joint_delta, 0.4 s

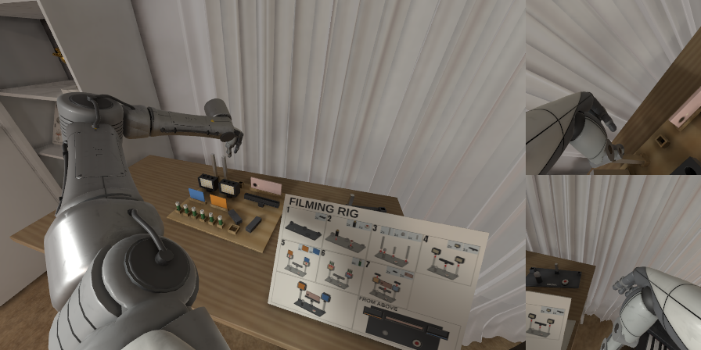R joints 69 57 -33 93 -100 83 -141, 649 -147 321, -10 28 -95, 98 21 -4, 104, tips 9 -10 133, 25 112 135, 7 113 135, -11 113 131. L joints 51 103 -67 95 69 -47 37, 572 736 186, -8 22 -97, -95 -32 1, 14, tips 15 -30 134, 16 -72 135, 7 -47 80, -11 -44 71. Torso joints 667. Base. Head 46 33. Camera 122 71 586, 58 61 -55, 72 -69 0

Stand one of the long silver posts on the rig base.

R500500500499500500499500 L478512494460504517503499t500500500i500500500m500500500r500500500 B500500500
